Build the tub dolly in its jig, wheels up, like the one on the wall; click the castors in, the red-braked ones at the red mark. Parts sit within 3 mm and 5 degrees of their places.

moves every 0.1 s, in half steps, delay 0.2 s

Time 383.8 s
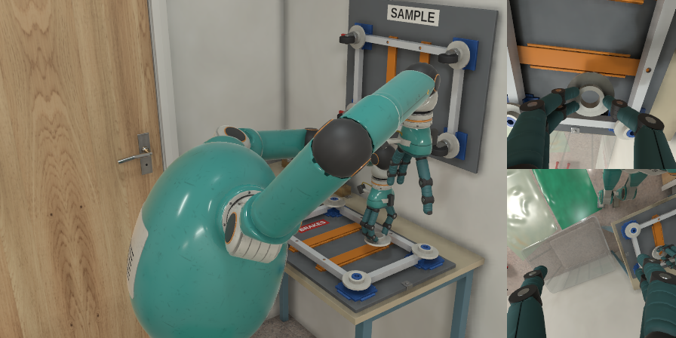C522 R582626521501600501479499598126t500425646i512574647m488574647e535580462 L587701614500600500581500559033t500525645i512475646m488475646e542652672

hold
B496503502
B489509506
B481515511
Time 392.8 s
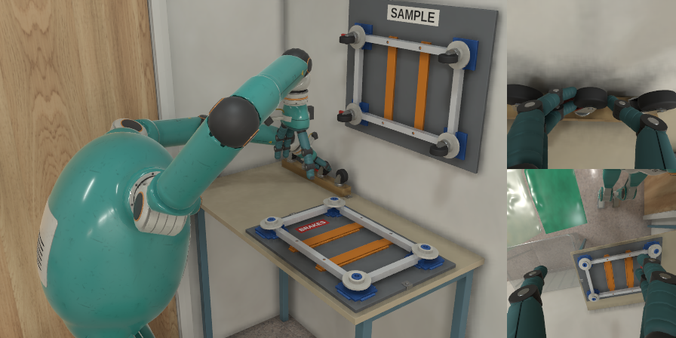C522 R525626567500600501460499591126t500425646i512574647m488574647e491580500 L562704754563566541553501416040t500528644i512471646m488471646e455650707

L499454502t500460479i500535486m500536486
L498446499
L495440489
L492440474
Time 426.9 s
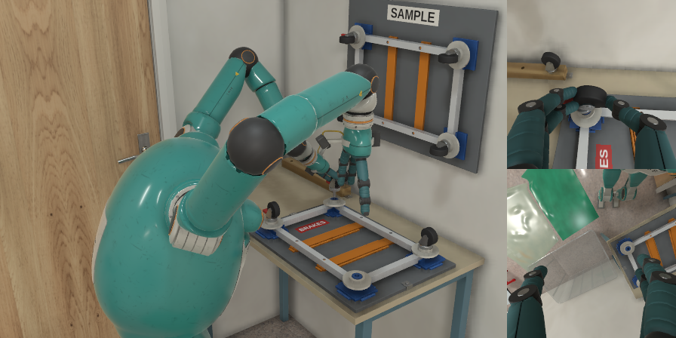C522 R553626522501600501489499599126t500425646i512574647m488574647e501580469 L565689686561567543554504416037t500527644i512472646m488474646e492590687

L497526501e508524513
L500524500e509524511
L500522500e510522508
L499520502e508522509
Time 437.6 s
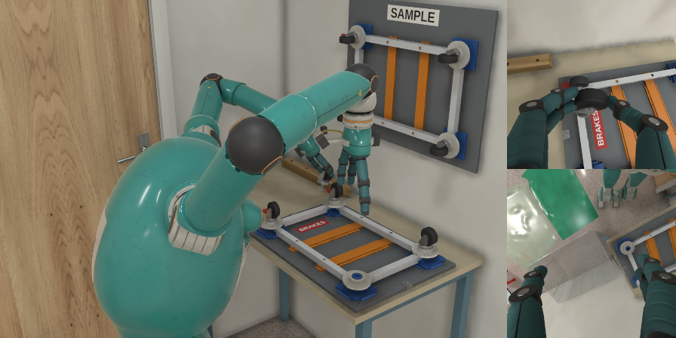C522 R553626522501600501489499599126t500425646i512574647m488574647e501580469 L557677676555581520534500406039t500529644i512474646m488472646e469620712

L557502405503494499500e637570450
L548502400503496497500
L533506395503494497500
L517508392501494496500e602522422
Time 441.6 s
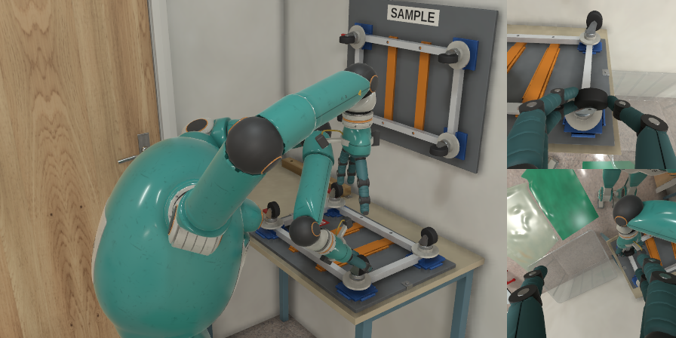C522 R553626522501600501489499599126t500425646i512574647m488574647e501580469 L566697569565563543555501416039t500529644i512474646m488472646e539621606

L499528502
L499520502
L499508502t500461481i500530489m500532488
L499498502
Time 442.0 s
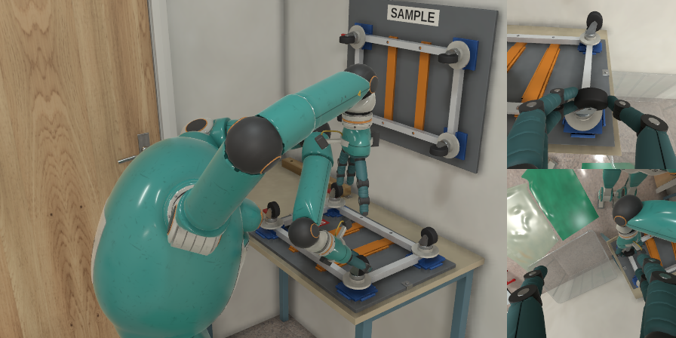C522 R553626522501600501489499599126t500425646i512574647m488574647e501580469 L566697569565562543555500416039t500529644i512474646m488472646e538622606

L499492502
L500492500
L500492500
hold
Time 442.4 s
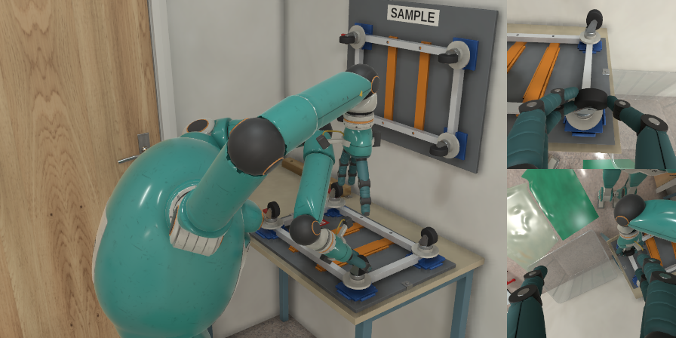C522 R553626522501600501489499599126t500425646i512574647m488574647e501580469 L566697570564564543555501416039t500529644i512474646m488471646e539621607

hold
hold
L500502500t500470488i500522493m500525492
L500506500t500489497i500508498m500509498
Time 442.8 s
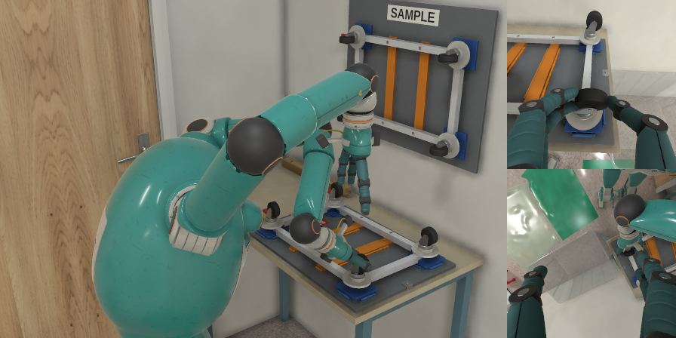C522 R553626522501600501489499599126t500425646i512574647m488574647e501580469 L566696569564564543555501416039t500529644i512474646m488471646e539620607

Lt500501500i500499500m500499500
Lt500502500i500498500m500498500
Lt500503500i500497500m500497500
L500500500t500503500i500496500m500497500
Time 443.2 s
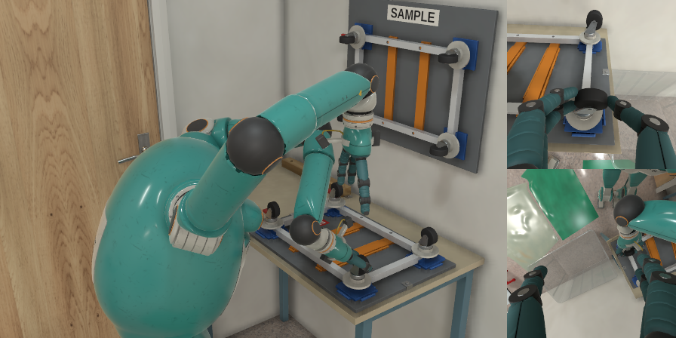C522 R553626522501600501489499599126t500425646i512574647m488574647e501580469 L566697569564564543555501416043t500531645i512472646m488470647e539621607

Lt500513500i500487500m500488500
L500496500t500520501i500479500m500481500
L499482502t500519501i500480500m500482500
L497466503m500488500
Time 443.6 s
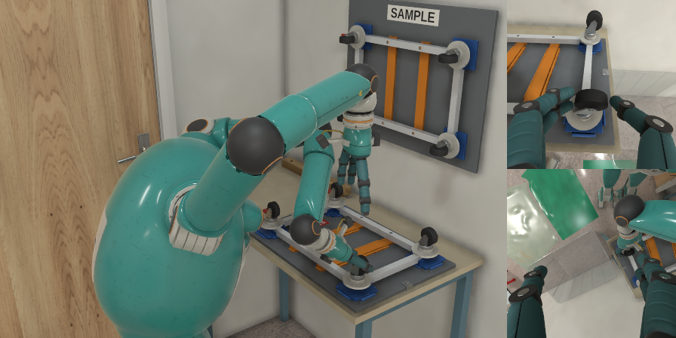C522 R553626522501600501489499599126t500425646i512574647m488574647e501580469 L566697569564564543555501416058t500539645i512464646m488463647e539621607

L492444516499500502500e492442518
L485428533499500504500e485416531
L478418547498500506500e487418553
L473422556497500508500e489428572
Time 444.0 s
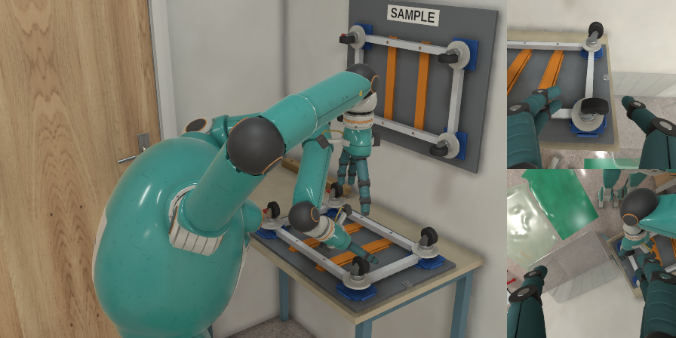C522 R553626522501600501489499599126t500425646i512574647m488574647e501580469 L565687572564564542554501416089t500554646i512448646m488448647e538614609

L475428557496500505500
L477436549497500503500
L484454535499498504500
L491470522
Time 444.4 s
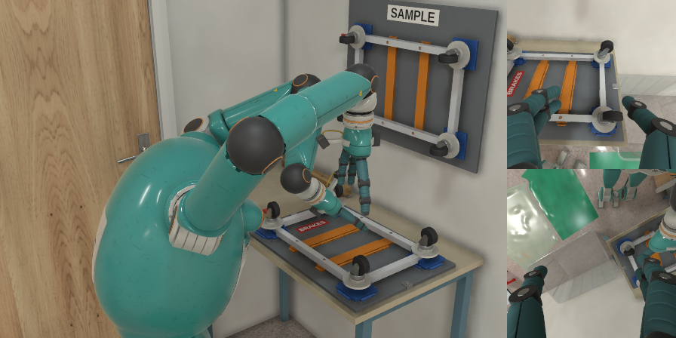C522 R553626522501600501489499599126t500425646i512574647m488574647e501580469 L559671584562568540554501416089t500554646i512448646m488447647e535598623

L497486509
hold
hold
L508506507499494504500t500490500i500509501m500508500
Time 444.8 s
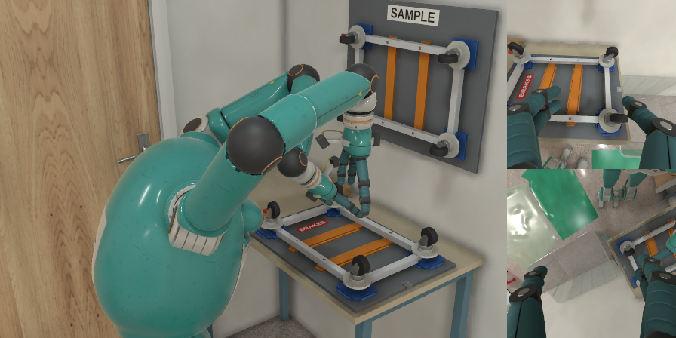C522 R553626522501600501489499599126t500425646i512574647m488574647e501580469 L557665588560569540554501416089t500554646i512448646m488447647e533593630

L517512512496486507500t500486500i500513501m500511500
L527520520492476510500t500488500i500512500m500511500
L536524525490470511500i500511500m500512500
L540526526489466513500t500497500i500512500m500512500
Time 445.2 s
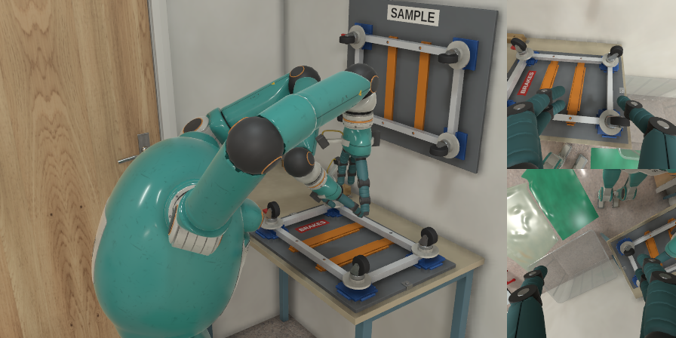C522 R553626522501600501489499599126t500425646i512574647m488574647e501580469 L560667589555572543560502420071t500544646i512456647m488455647e534594631

L542526527488466511500t500497500i500512500m500512500
L541526528486466510500t500491500i500512500m500512500
L541526528486466510500t500488500i500506500m500506500
L541526528484466510500t500488500i500505500m500506500
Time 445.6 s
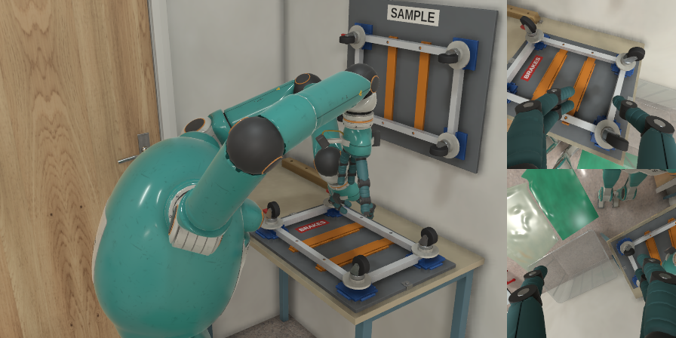C522 R553626522501600501489499599126t500425646i512574647m488574647e501580469 L568673596536580548578502438053t500539646i512469647m488468647e537601636

L539526528485466508500t500495499i500506499m500506499
L539526528485468506500t500483494i500516495m500517495
L539526528484468505500t500494499i500504499m500504499
L541526530484466505500t500500501i500496501m500497501
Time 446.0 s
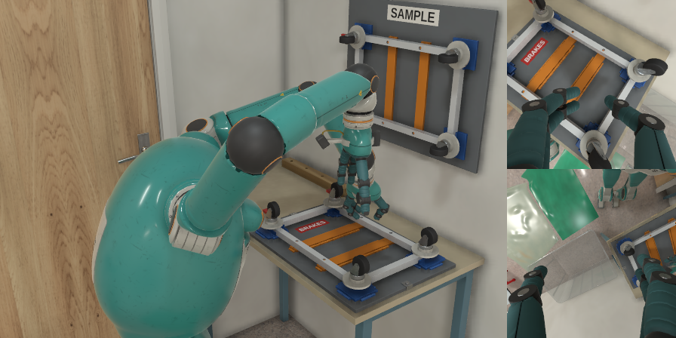C522 R553626522501600501489499599126t500425646i512574647m488574647e501580469 L576679602518587546592502460034t500527645i512477647m488476646e539607641

L541526530484466505500
L539526530482468503500
L539526530483468501500
L539526530484466499500
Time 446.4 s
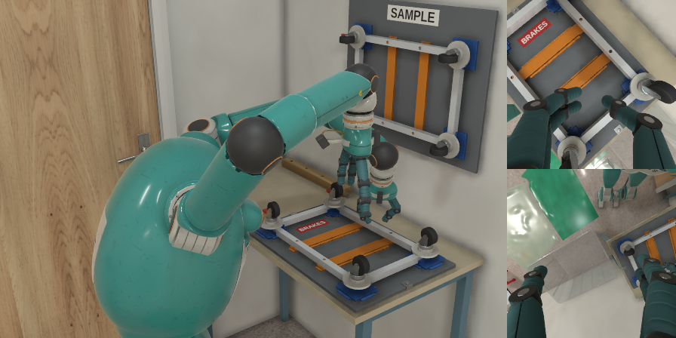C522 R553626522501600501489499599126t500425646i512574647m488574647e501580469 L584685608504593537599502484030t500524645i512477646m488477646e540614645

L539526530484466499500
L539526530484466499500
L539528530482466498500
L539526530482466496500
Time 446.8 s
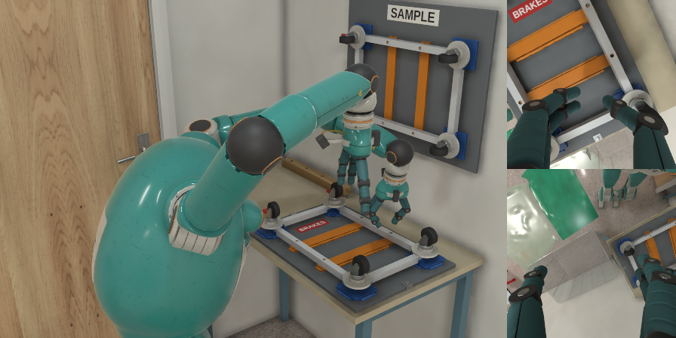C522 R553626522501600501489499599126t500425646i512574647m488574647e501580469 L593691614496597525600502509031t500525645i512476647m488476647e541620649

L539526530483466494500
L537528529484468492500
L537528529485468493500
L535530528485470493500
